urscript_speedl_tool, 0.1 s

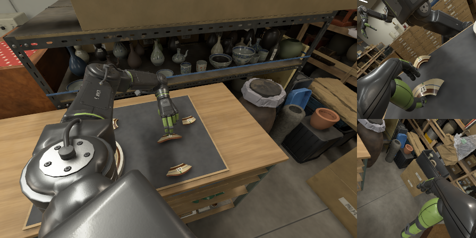R 470 229 -114, 0 100 0, 71 0 70, 96, tips 15 -12 123, 21 106 124, 4 106 125, -13 107 122, -28 104 102. L -50 527 445, 12 92 -37, -30 39 87, 47, tips 15 -16 125, 24 -78 125, 7 -77 126, -10 -40 66, -22 -39 60. Base. Head 46 46. Camera 592, 0 72 70, 100 0 0

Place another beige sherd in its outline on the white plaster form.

speedl(in_tool([-0.002, 0.005, 0.002, 0.00, 0.00, 0.00]), a=5) # right
rq_move(0) # right
set_thumb([0.000, 0.000, 0.000]) # right
set_index([0.000, 0.000, 0.000]) # right
set_middle([0.000, 0.000, 0.000]) # right
set_ring([0.000, 0.000, 0.000]) # right
set_little([0.000, 0.000, 0.000]) # right
speedl(in_tool([-0.001, -0.002, 0.087, 0.00, 0.00, 0.00]), a=5) # left
rq_move(130) # left
set_thumb([0.000, 0.000, 0.000]) # left
set_index([0.000, 0.000, 0.000]) # left
set_middle([0.000, 0.000, 0.000]) # left
set_ring([0.000, 0.000, 0.000]) # left
set_little([0.000, 0.000, 0.000]) # left
set_base([0.000, 0.000, 0.00])
set_head([0.00, 0.00])
